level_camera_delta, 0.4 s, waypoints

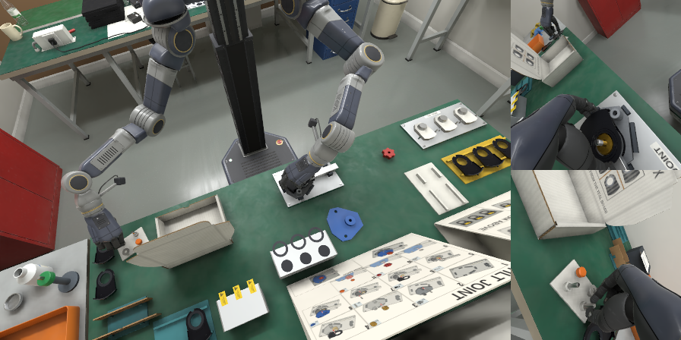R -543 743 199, -24 94 -24, 70 0 -71, 0, tips 15 36 125, 16 58 126, 6 44 74, -10 40 66, -21 39 59. L 68 735 393, 8 100 4, 96 -9 27, 86, tips 15 4 124, 24 -98 126, 6 -96 125, -10 -43 56, -22 -42 51. Base. Camera 778, -10 85 51, 99 11 0

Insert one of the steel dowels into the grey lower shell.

R500500500500500500500t501507498i501493499m500500498r500500498l500500498 L500501500500500499510t500505500i500496500m500492500r500501504l500502504 B500500500
